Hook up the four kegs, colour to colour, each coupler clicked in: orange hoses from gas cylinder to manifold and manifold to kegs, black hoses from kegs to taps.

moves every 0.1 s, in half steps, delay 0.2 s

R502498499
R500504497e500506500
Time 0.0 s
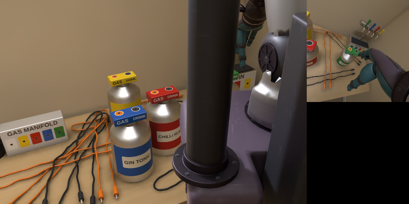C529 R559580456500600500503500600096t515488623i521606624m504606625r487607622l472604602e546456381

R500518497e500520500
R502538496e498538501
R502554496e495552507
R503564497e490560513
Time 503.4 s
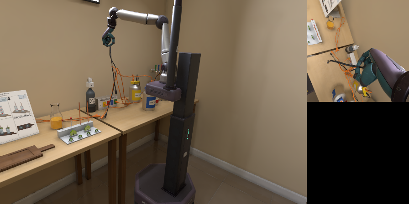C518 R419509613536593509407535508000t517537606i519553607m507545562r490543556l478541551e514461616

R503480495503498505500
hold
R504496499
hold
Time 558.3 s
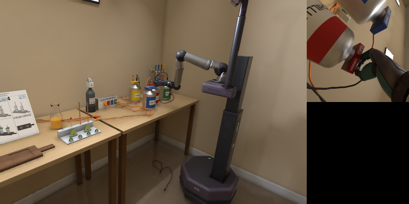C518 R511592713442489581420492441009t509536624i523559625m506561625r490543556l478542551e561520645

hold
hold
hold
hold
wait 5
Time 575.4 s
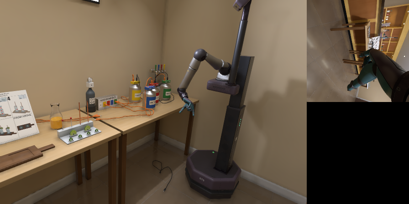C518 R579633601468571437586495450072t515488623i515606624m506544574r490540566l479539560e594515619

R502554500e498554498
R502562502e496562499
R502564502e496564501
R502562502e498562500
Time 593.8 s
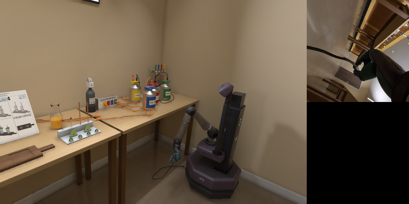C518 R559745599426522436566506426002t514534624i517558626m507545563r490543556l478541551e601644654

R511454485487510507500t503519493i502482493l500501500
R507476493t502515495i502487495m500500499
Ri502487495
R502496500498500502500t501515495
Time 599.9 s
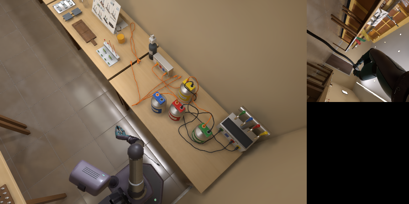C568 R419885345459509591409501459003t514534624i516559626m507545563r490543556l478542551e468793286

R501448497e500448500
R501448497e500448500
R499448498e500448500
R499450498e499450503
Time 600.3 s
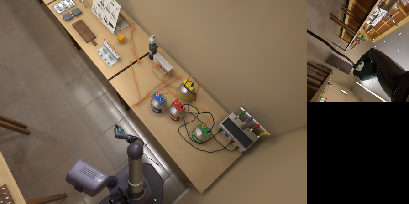C568 R419875345459509591409501459003t514534624i516559626m507545563r490543556l478542551e468783286

R499456498e499454509
R499464498e498462512
R501472497e499470509
R501482497e500482504
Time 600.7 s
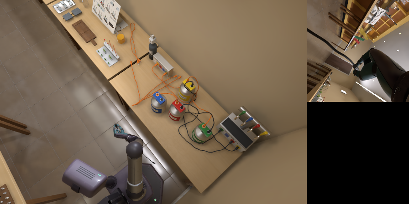C568 R419869345459509591409501459003t514534624i516559626m507545563r490543556l478542551e468777286

Re501490502
hold
hold
hold
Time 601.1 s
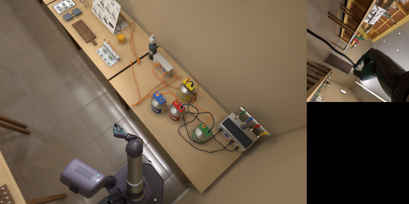C568 R419866345459509591409501459003t514534624i516559626m507545563r490543556l478542551e468773287

hold
hold
R499494498
R499488498e499490498
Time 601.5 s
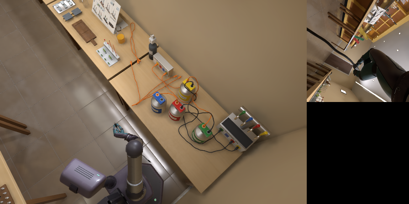C568 R419866345459509591409501459003t514534624i516559626m507545563r490543556l478542551e468773287

R499480498e499482498
R499472498e498472501
R501464497e499464503
R501456497e499456503
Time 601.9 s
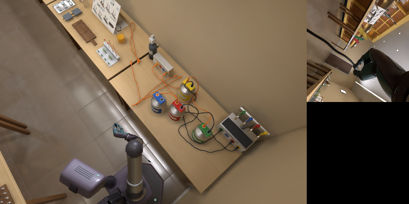C568 R419864345459509591409501459003t514534624i516559626m507545563r490543556l478542551e468771287

R501448497t503518494i503482494e500448500
R499440498t504521493i504479492e500442496
R499432498t503515495i503485495e500436489
R499432498e500436489
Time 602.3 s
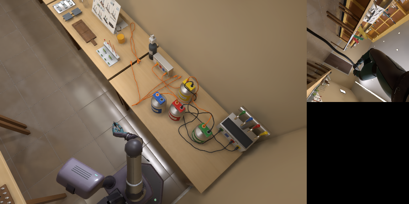C568 R419857345460509591409501459003t514534624i516559626m507545563r490543556l478542551e468765287

R501438497e500440494
R501444497e499446498
R499446498e500446500
R499444498e500446500
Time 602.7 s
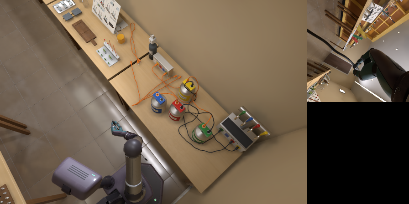C568 R419846345460509591409501459003t514534624i517559626m507545563r490543556l478542551e468753286

R499446498e499446503
R501444497t503516495i502484494e498446501
R501446497t503517494i502482493e499446503
R499444498t503519493i502481492e500444500
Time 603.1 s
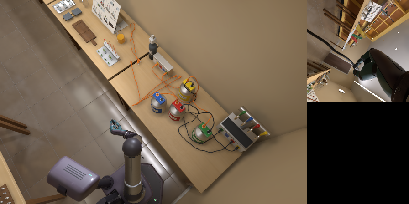C568 R419838345460509591409501459003t514534624i517559626m507545563r490543556l478542551e468747286

R499444498t503520493i502480492e500444500
R499444498t504522492i503479491e500446500
R501446497t504523491i504477490e500446500
R500446496t504525490i503476489e500446500
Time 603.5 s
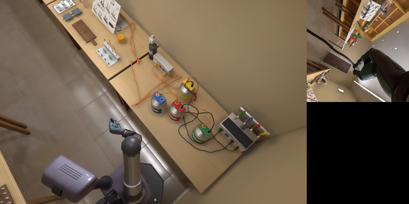C568 R419830345460509591409501459003t514534624i516559626m507545563r490543556l478542551e468738286

R500446496t504526489i503475488e500446500
R499446498t504527488i505474488e500446500
R499444498t504528488i503472487e500446500
R499444498t505529487i505471486e498446501
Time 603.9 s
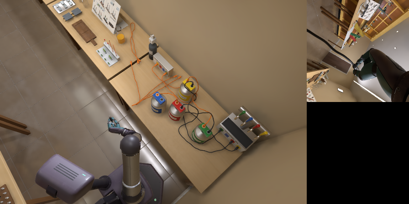C568 R419821345460509591409501459002t515535624i517559626m507545563r490543556l478542551e468729286

R501442497e499442498
R501442497e499444498
R501444497e499444498
R501448497e499448503
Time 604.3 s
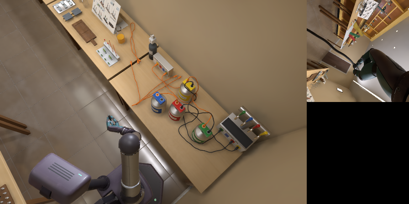C568 R419811345459509591409501459002t515535624i516559626m507545563r490543556l478542551e468718285

R499446498e498446501
R499446498e498446501
R499446498e500446500
R500448496e501448502
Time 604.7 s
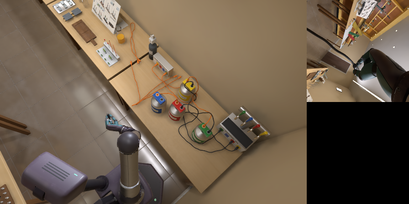C568 R419804345460509591409501459002t515535624i516559626m507545563r490543556l478542551e468712286

R500446496e500446500
R500444496e499446498
R499446498e500446500
R499446498e500448500
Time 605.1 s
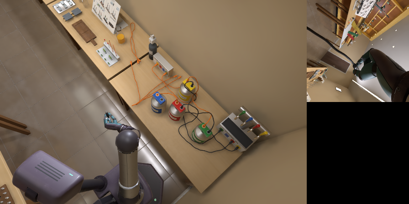C568 R419795345460509591409501459002t515535624i516559626m507545563r490543556l478542551e468703286

R499446498e500448500
R501446497e498448501
R501446497t503529487e498446501
R501446497e499446503
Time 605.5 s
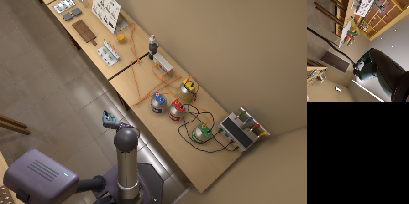C568 R419787345460509591409501459002t515535624i516559626m507545563r490543556l478542551e468695285

R501446497e501446502
R501444497e500446500
R498446496e500446500
R498446496e498448501
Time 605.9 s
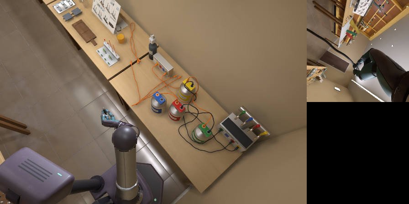C568 R419778345460509591409501459002t515535624i516559626m507545563r490543556l478542551e468686286

R498452496e500450504
R501458497e500456511
R501466497e500464511
R501476497e499474507
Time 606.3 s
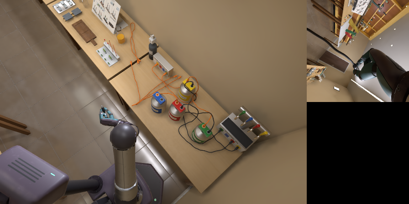C568 R419769345459509591409501459002t515535624i516559626m507545563r490543556l478542551e468676286

Re499486503
hold
R500494496
hold
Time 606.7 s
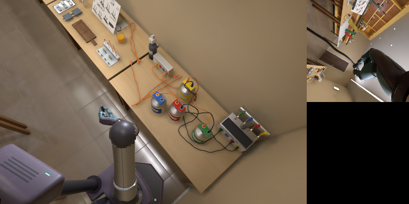C568 R419767345460509591409501459002t515535624i516559626m507545563r490543556l478542551e468673287

hold
hold
R499498498
hold
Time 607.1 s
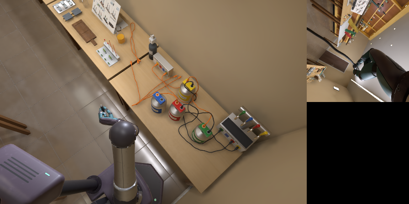C568 R419766345459509591409501459002t515535624i516559626m507545563r490543556l478542551e468673287

hold
hold
hold
hold
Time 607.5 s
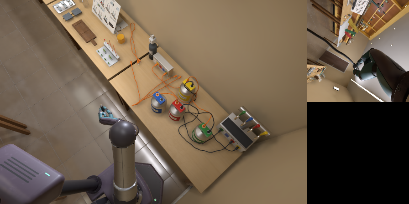C568 R419766345459509591409501459002t515535624i516559626m507545563r490543556l478542551e468673287

hold
hold
Rt503529487i506470485
hold
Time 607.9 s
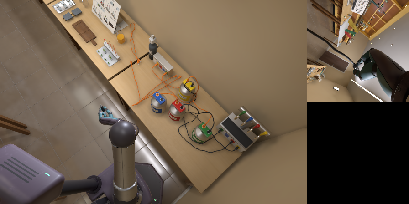C568 R419766345459509591409501459002t515535624i516559626m507545563r490543556l478542551e468673287

hold
hold
hold
hold
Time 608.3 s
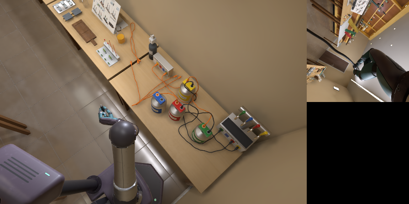C568 R419766345459509591409501459002t514535624i516559626m507545563r490543556l478542551e468673287

hold
hold
hold
hold
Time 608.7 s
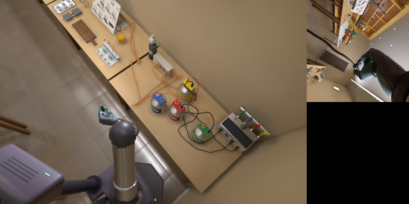C568 R419766345459509591409501459002t514535624i516559626m507545563r490543556l478542551e468673287

hold
hold
hold
hold
